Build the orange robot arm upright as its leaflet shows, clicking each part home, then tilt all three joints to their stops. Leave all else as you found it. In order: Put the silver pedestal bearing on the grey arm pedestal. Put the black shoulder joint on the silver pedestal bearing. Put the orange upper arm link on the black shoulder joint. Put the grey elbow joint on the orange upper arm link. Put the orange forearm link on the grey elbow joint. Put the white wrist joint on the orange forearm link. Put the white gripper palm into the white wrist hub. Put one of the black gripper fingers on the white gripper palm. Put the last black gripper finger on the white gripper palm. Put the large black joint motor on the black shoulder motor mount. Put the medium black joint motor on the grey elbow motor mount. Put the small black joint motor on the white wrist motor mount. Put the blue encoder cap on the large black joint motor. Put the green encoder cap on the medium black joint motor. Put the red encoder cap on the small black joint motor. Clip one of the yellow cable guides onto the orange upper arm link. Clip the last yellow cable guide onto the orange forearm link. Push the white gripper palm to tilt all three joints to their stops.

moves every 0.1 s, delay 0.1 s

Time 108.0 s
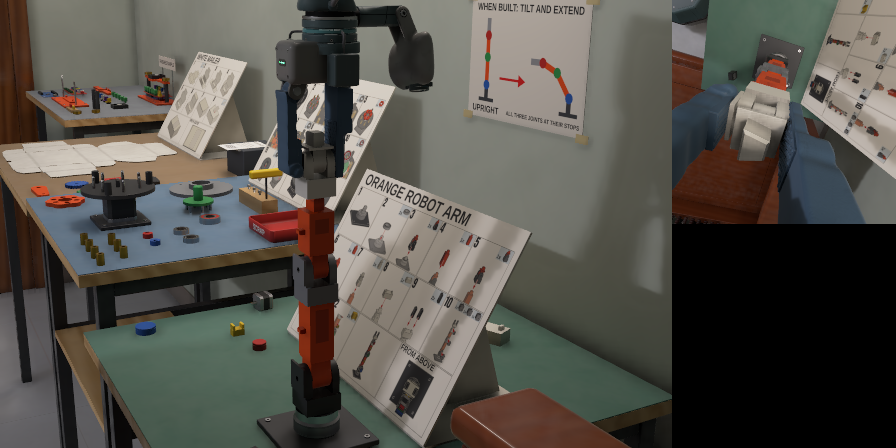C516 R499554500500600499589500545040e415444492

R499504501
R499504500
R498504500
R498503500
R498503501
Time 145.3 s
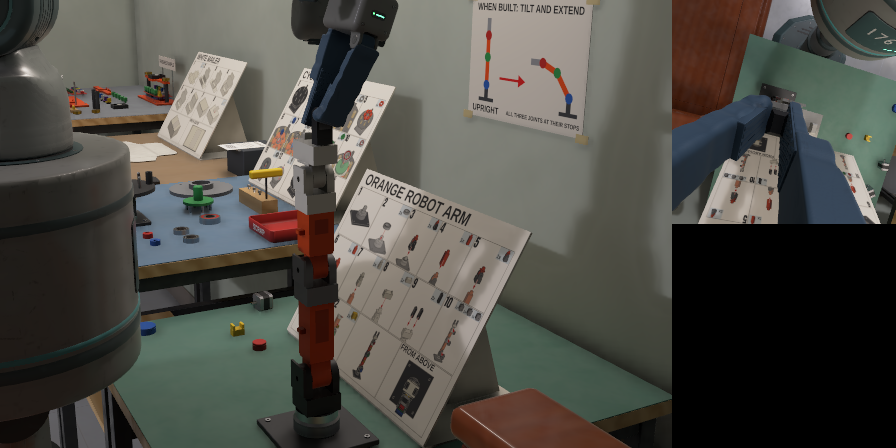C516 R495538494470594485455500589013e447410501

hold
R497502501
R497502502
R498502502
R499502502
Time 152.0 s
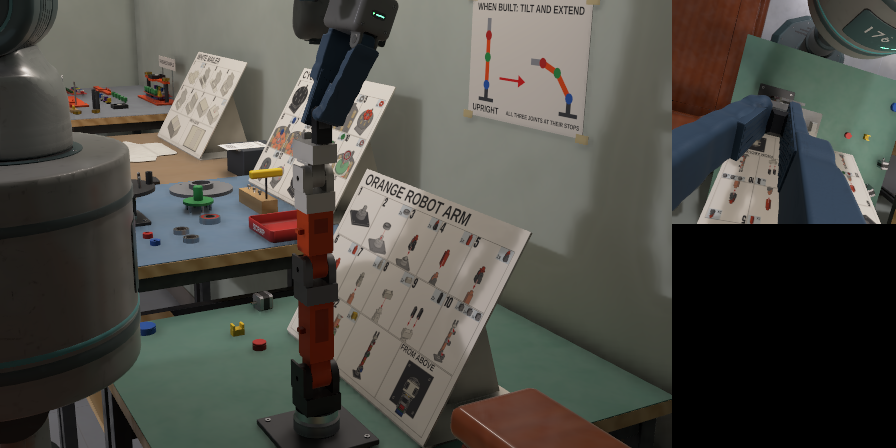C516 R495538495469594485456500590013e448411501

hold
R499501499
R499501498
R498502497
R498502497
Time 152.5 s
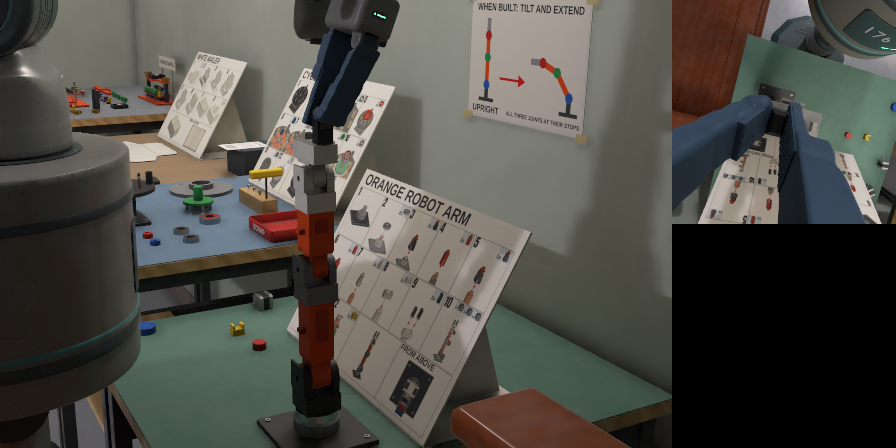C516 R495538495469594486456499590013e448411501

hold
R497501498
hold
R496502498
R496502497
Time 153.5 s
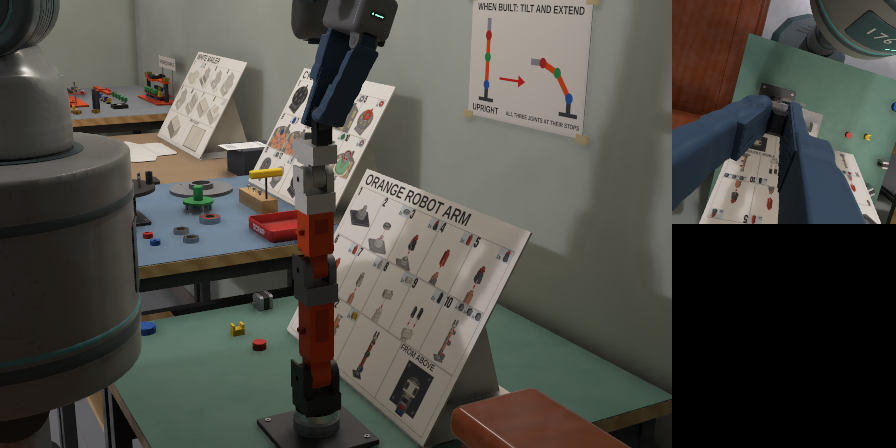C516 R495538494470594486456499590013e446410500

hold
R494502498499500501500
R496502499499499502500
R497502500499498502500
R498502501
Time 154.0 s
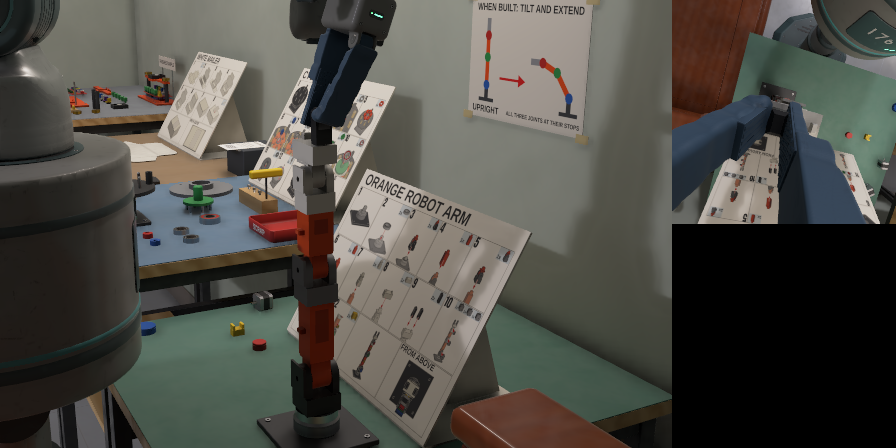C516 R495538494470594486455499589013e446410500

R499502502499499501500
R500503502
R500502502
hold
hold
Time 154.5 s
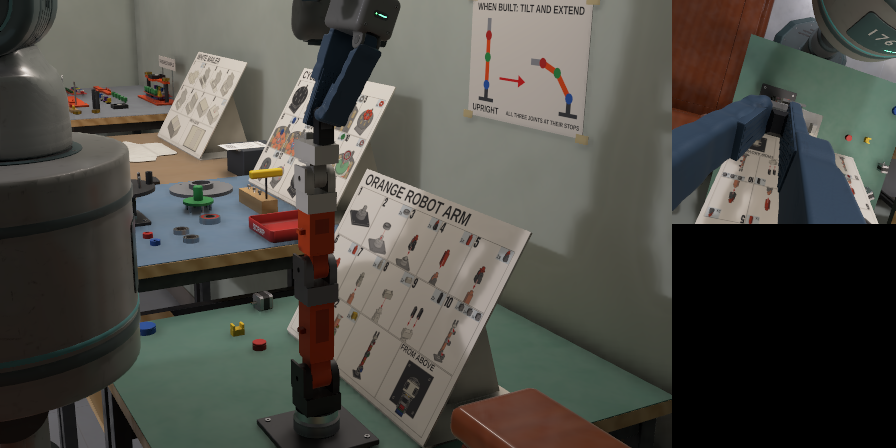C516 R495538495469594484454500589013e448411501

hold
R498502501
R497502501
R496502501
R496502502
R496501502
R496502502
R496502502
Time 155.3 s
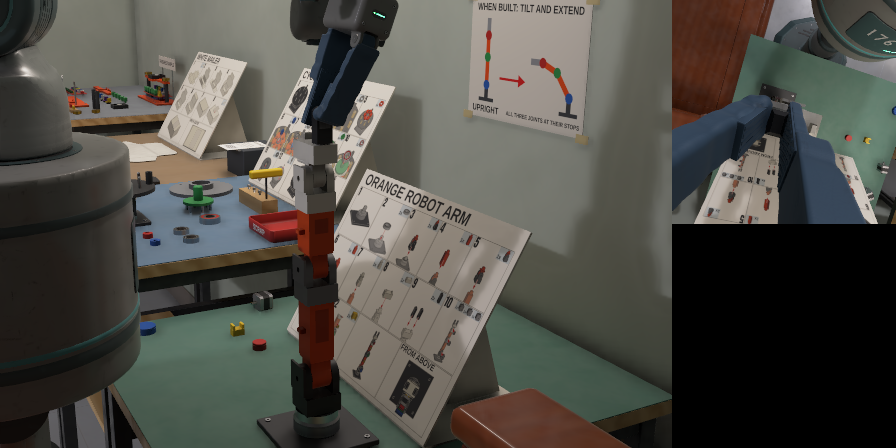C516 R495538495470594484454500589013e447411501

R496501503
R495502503
R496502502
R497502502
R497501503
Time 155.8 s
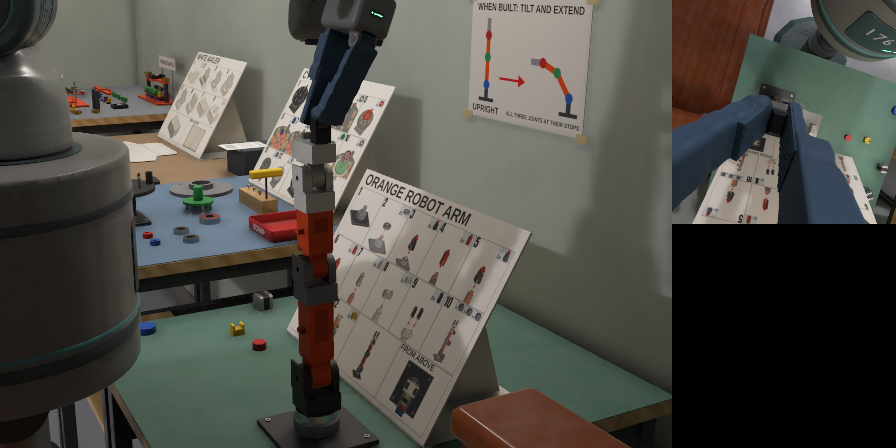C516 R494538496470594484454500589013e447410502

hold
R498502503
hold
R499502502
R499502503
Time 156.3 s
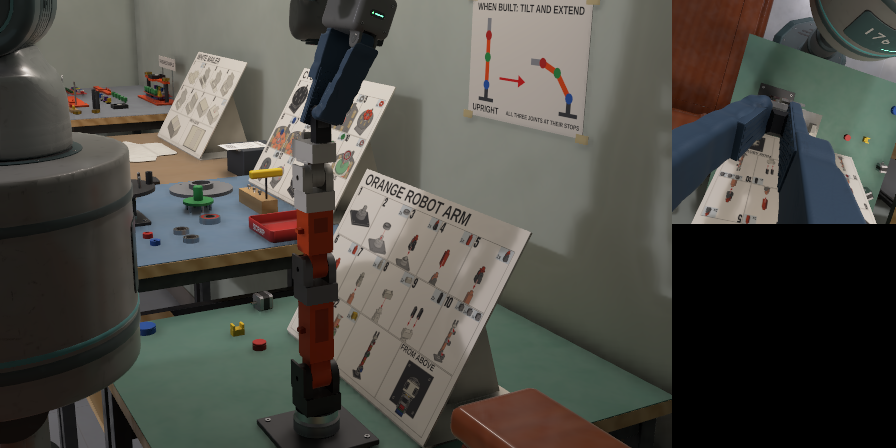C516 R495538496470594484454500589013e447411502

R499501503
R500501503
R501502503
R502502502
hold
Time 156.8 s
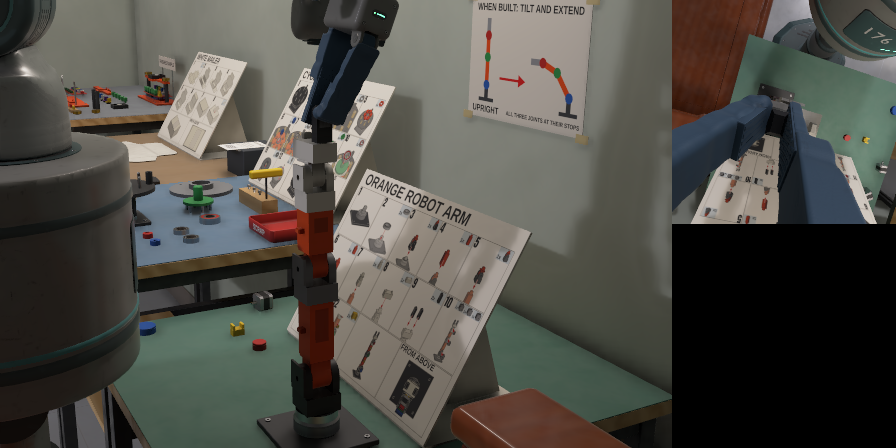C516 R495538497469594483454500589013e448411502

hold
R500498502
R501497502
R501497502
hold
hold
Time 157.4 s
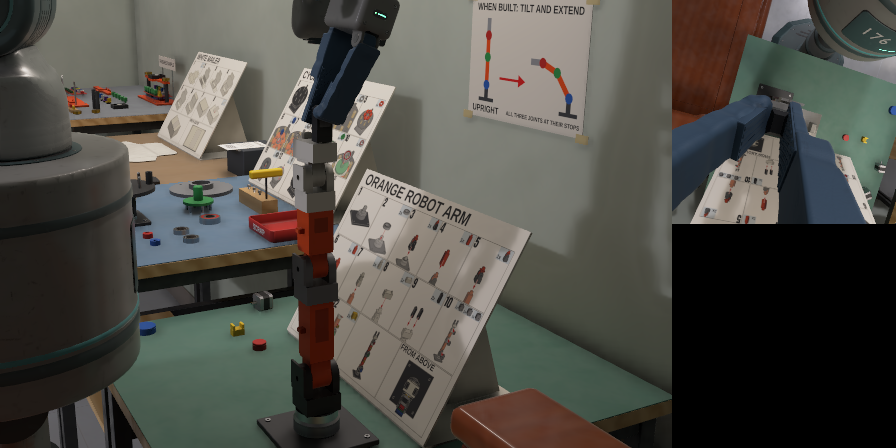C516 R495538497468594484454500589013e448411502

R501499502
R501501502
R501503502
R501505502
R501507503
R501509503
R501510503
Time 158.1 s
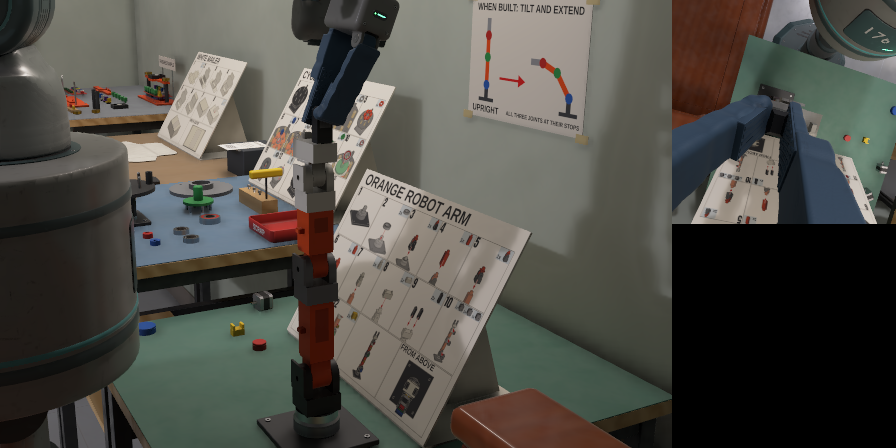C516 R495538497469593483454501589013e449411502

R501512502
R501514502
R501500502501500500500
R500499502
hold
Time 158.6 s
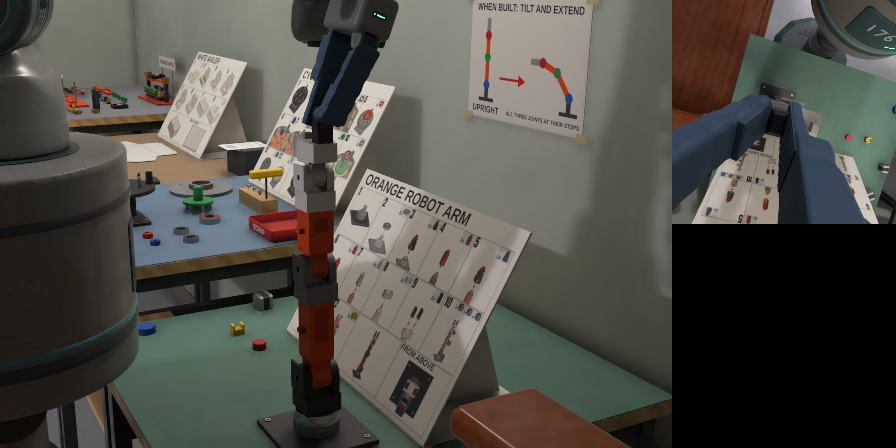C516 R495538497470594483454501589013e448411502

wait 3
R501498502501499500500
R501497502
R501497502501500500500
hold
hold
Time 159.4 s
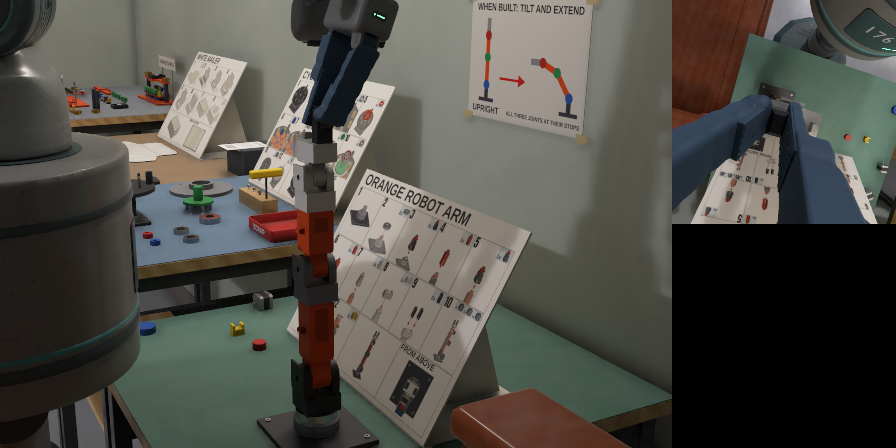C516 R495538497469594484454500589013e448411502

R501497500
R501497499
R502497497
R502497496
hold
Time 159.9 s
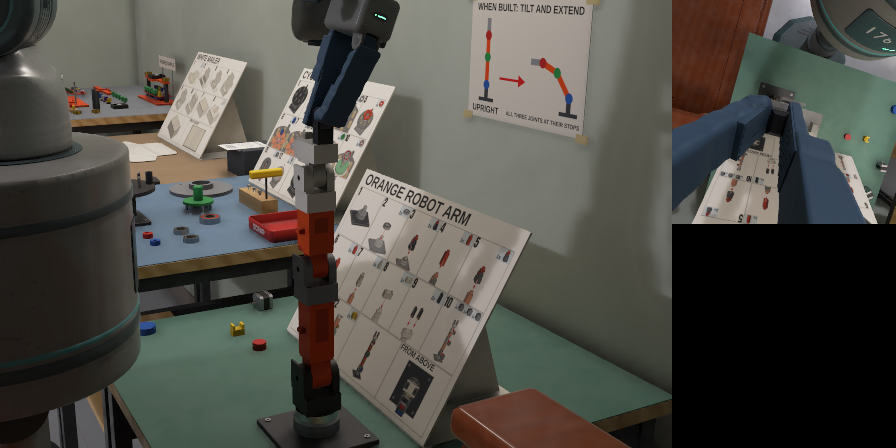C516 R495538496469594485454500589013e448411502

hold
R500497500
hold
R499499500500500500500
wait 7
R499499500500500500519
hold
hold
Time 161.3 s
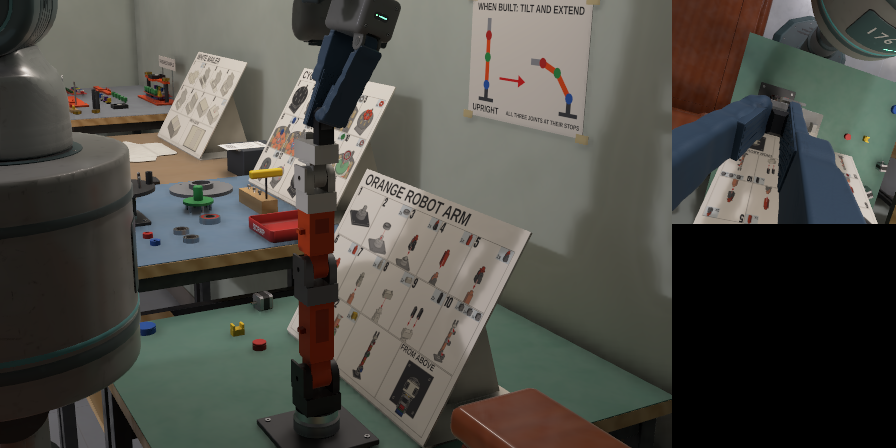C516 R495538495469594485454499589013e448411501

hold
hold
hold
R497488501499500500500
R497478501
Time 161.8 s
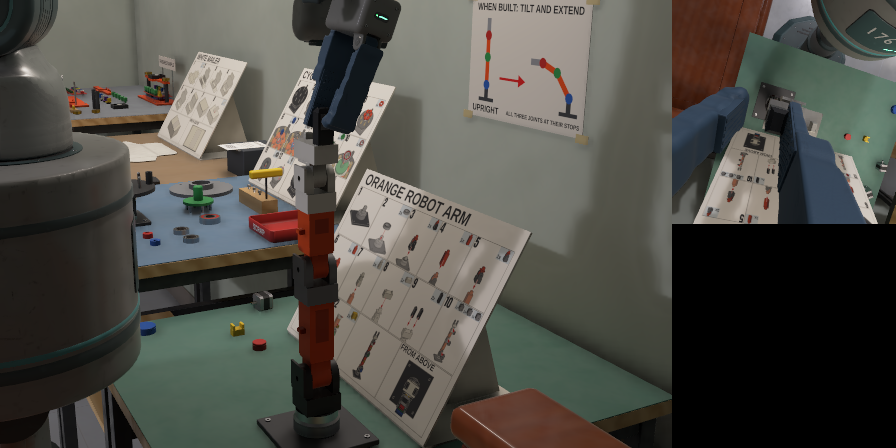C516 R495538495469594485454499589032e448411501

R497471502499500499500
R500472502
R510480508499502498500
R521492516499505497500
R532503525498507495500
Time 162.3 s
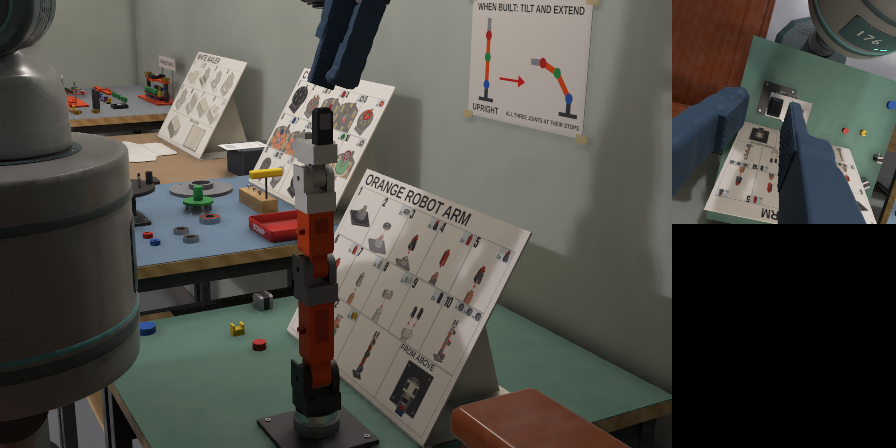C516 R500526499472595484457503590032e442408502

R538510531498509493500
R539513536499510493500
R537515538499510492500
R534517540500510492500
R532518541500510493500
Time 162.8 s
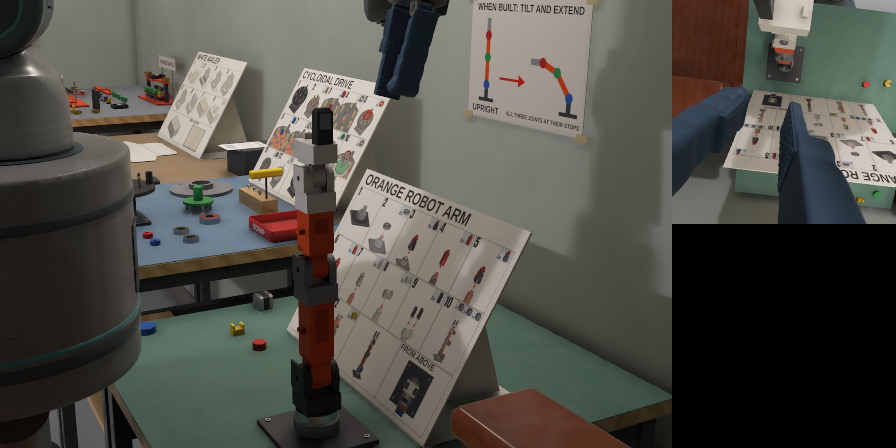C516 R519533515480597484472510596032e454415509

R530519542500510493500
R528521543501510493500
R524522545501510493500
R521524545502510494500
R518525546502510494500
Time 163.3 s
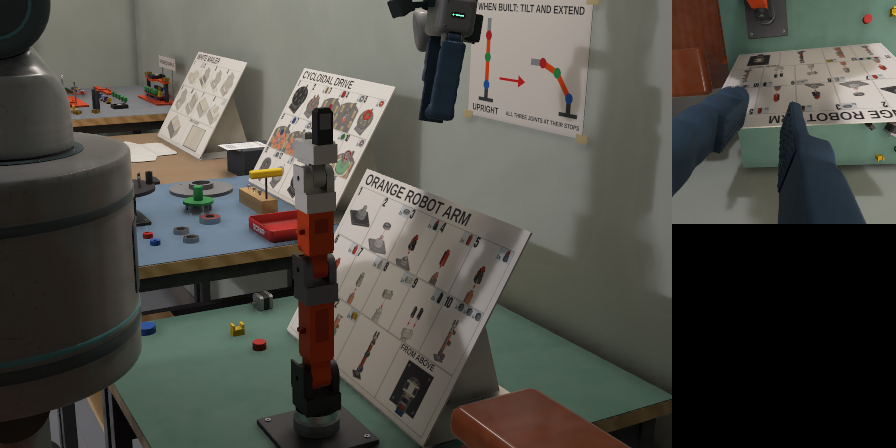C516 R534544538488598487492512599032e467425520

R516526546502510495500
R513528546502510495500
R510530546502510495500
R508530546502510496500
R505531545503510496500
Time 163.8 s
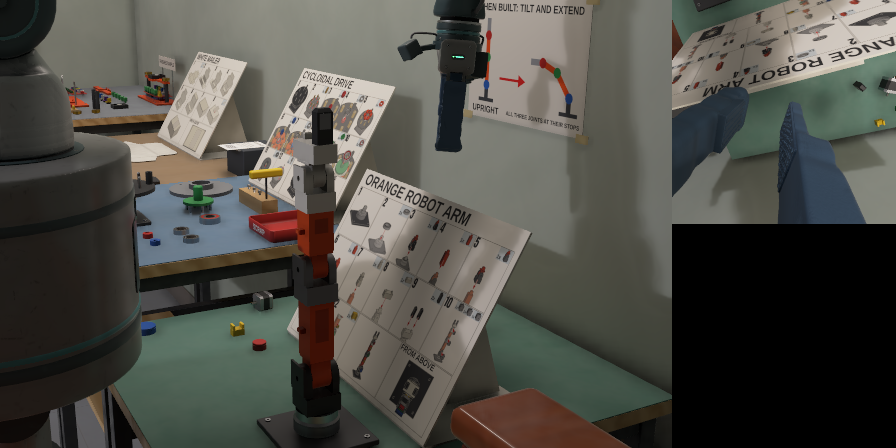C516 R542559562493599491511510599032e475439533

R502532545503510496500
R500533544503510496500
R498533543503510497500
R496534543503510497500
R494535542503510498500
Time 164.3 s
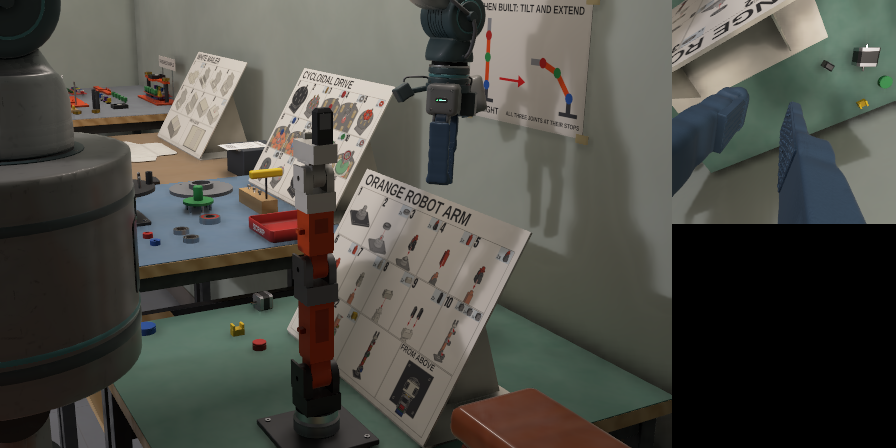C516 R543579588497600495531505595032e480458549

R492535541503509498500
R492536535503508498500
R492539529502507498500
R494544519502505498500
R496548510502503499500
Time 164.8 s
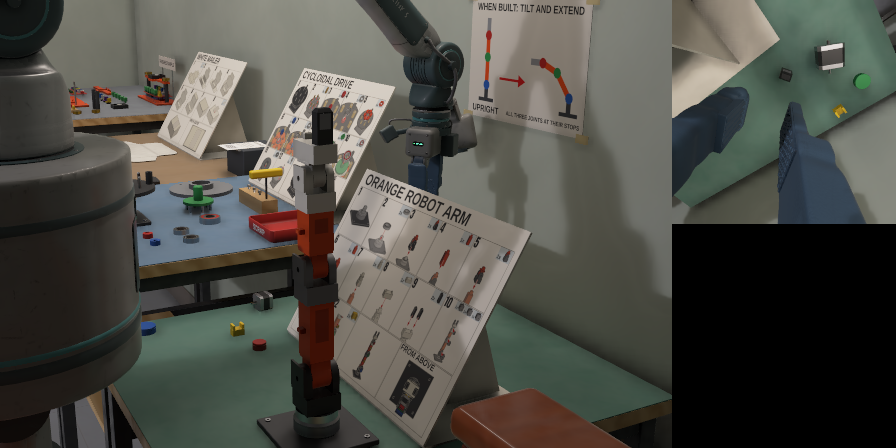C516 R540597605499600498544502590032e480473559

R498547503
R498541500
R499530499
R499520499
R499510499
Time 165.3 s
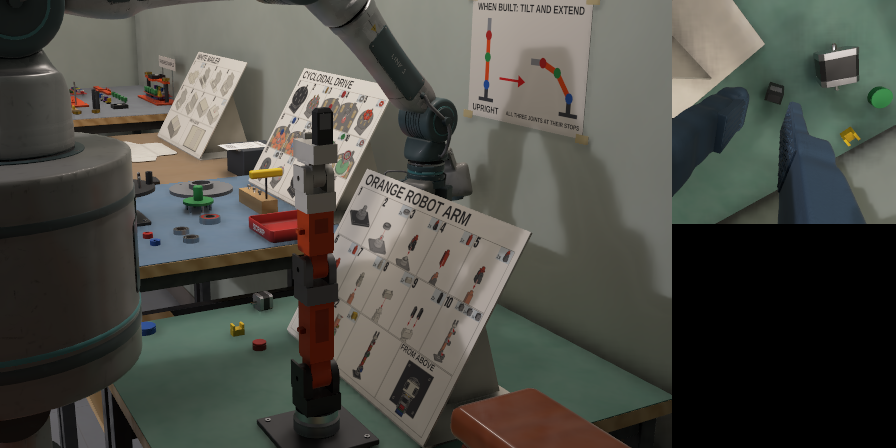C516 R540619607500600499545501589032e482493562

hold
hold
R500498498
hold
hold
R499498498
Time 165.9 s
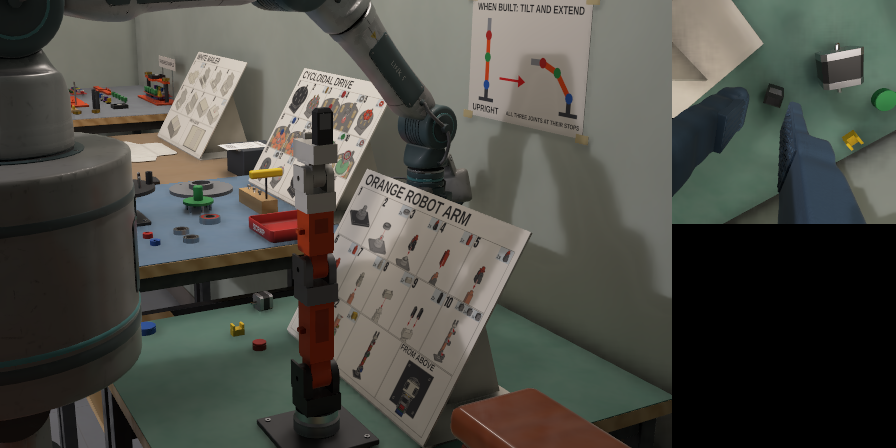C516 R540620607500600500545500589032e482494562

R500498497
hold
hold
hold
R499508500
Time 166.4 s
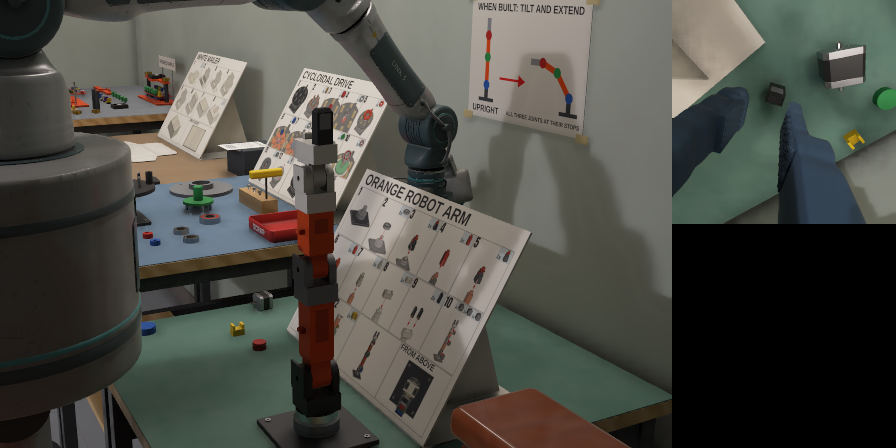C516 R540620607500600500545500589032e483494562

R499517501500501499500
R499523501
R500520501501501500500
R499518499
R499515498
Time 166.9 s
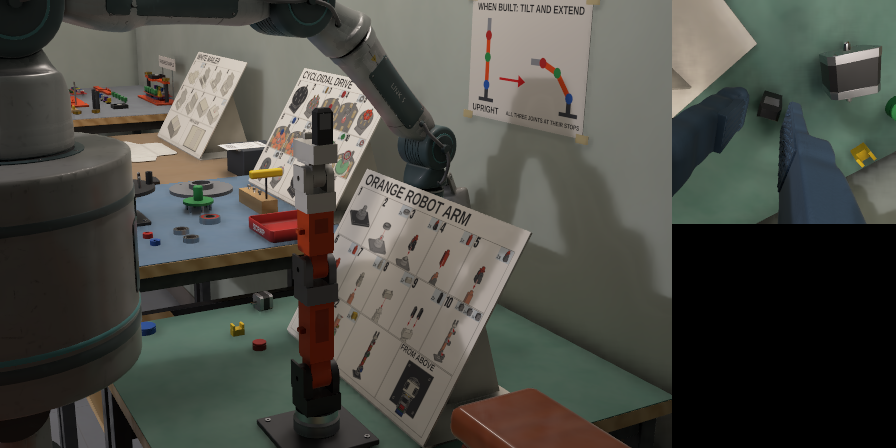C516 R540630608500600500547500589032e483503562

R498512497
R499509497
R499505497
hold
hold
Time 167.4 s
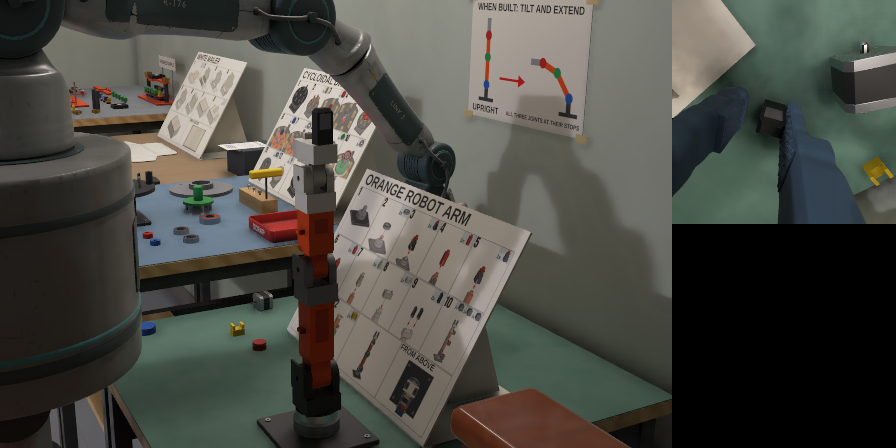C516 R540636607500600500547500589032e483509562

hold
hold
R498498499
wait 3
R499498499500500500468
hold
hold
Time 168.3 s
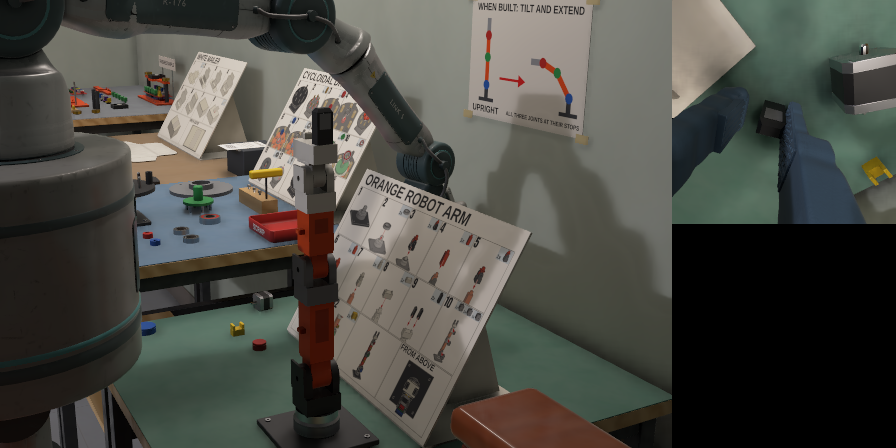C516 R540636607500600500547500589032e483508562

hold
hold
hold
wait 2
R501487497
R503474495500501500500
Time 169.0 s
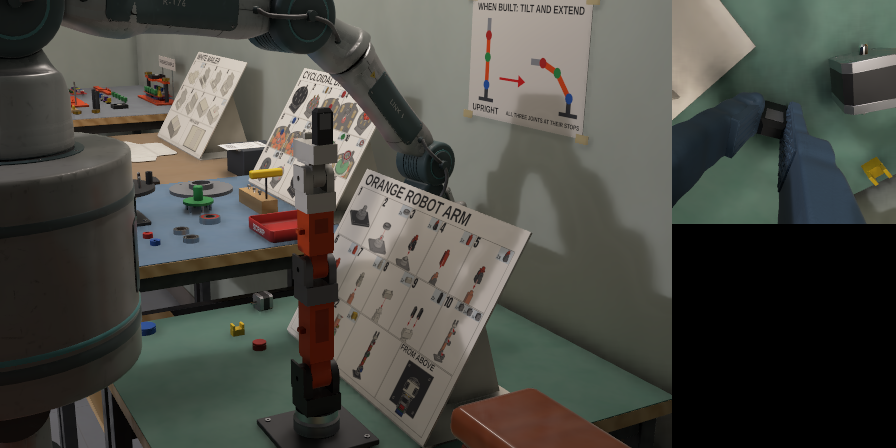C516 R539635607500600500547500589019e482508562

R508461489500502499500
R512456483500503500500
R515451479501504500500
R516450477501504500500
R516449475501504499500
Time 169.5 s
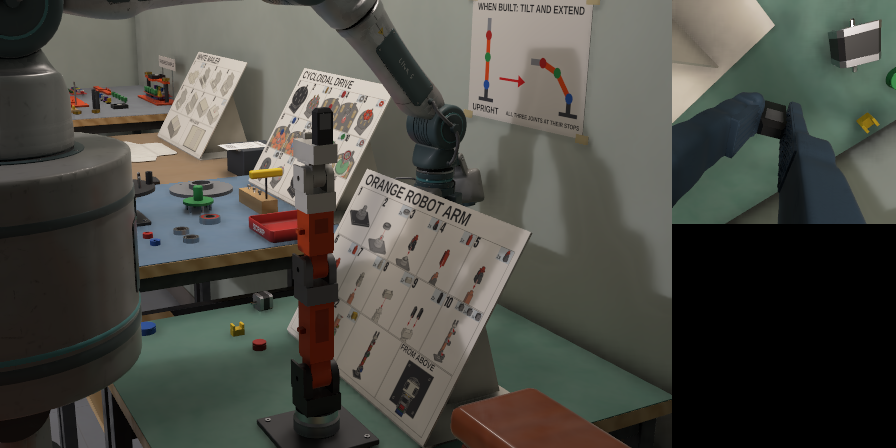C516 R544617601501600501550499586019e485489558

R515450475500504499500
R515450474500505498500
R514451474501505498500
R512451472501504498500
R511451471501504498500
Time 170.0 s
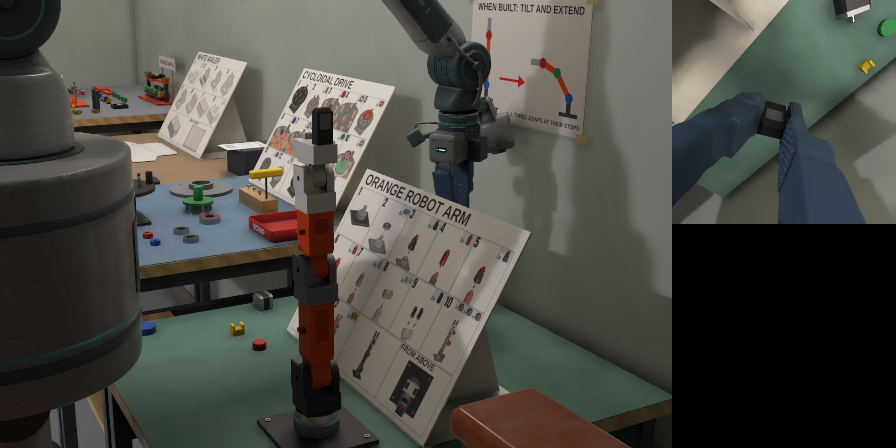C516 R553591588505600503557495582019e485467548

R510451470501505498500
R508452469501505498500
R505453468501505498500
R504454466501505497500
R501455464501505497500
